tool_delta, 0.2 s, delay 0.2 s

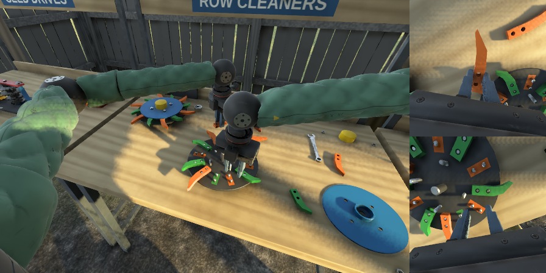R 86 434 374, 0 100 1, 85 0 -53, 32. L 62 439 633, 0 100 1, 51 1 -86, 19. Base. Camera 515, 0 63 78, 100 0 0

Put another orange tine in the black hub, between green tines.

R530587500499499469500 L498597497500500485481 B500500500
